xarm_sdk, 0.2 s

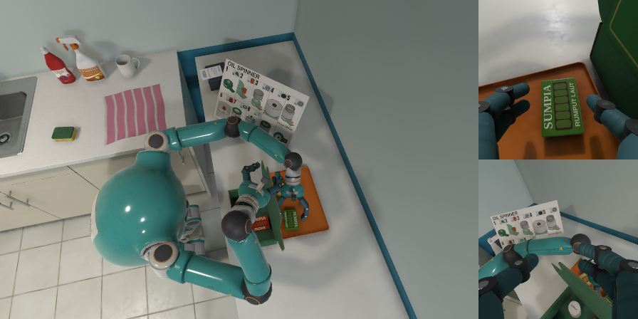R 477 -79 390, 51 73 -46, 73 -65 -22, 48, tips 0 -33 146, 12 32 146, -12 32 147. L 584 -144 52, -12 -69 -71, -95 28 -11, 70, tips 0 44 146, 12 -43 147, -12 -43 147. Base. Camera 361 -421 1164, 5 46 -89, 98 -19 -4
right.set_servo_cartesian([477.1, -79.3, 389.8, -154.5, -59.5, 25.8])
right.set_gripper_position(324)
right.move_thumb(0.0, -33.1, 145.5)
right.move_index(11.5, 31.9, 146.4)
right.move_middle(-11.5, 32.3, 146.9)
left.set_servo_cartesian([584.5, -143.6, 51.7, -171.1, -44.0, -112.3])
left.set_gripper_position(471)
left.move_thumb(0.0, 43.8, 145.9)
left.move_index(11.5, -43.0, 146.8)
left.move_middle(-11.5, -43.4, 146.8)
base.move(0.0, 0.0, 0.0)

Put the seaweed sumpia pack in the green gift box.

right.set_servo_cartesian([477.3, -79.1, 389.4, -154.6, -59.4, 26.0])
right.set_gripper_position(327)
right.move_thumb(0.0, -33.6, 145.5)
right.move_index(11.5, 31.7, 147.2)
right.move_middle(-11.5, 33.1, 146.5)
left.set_servo_cartesian([583.4, -148.6, 30.7, -171.2, -44.0, -112.2])
left.set_gripper_position(474)
left.move_thumb(0.0, 44.1, 145.9)
left.move_index(11.5, -43.3, 146.8)
left.move_middle(-11.5, -43.8, 147.1)
base.move(-0.1, -0.1, 0.0)
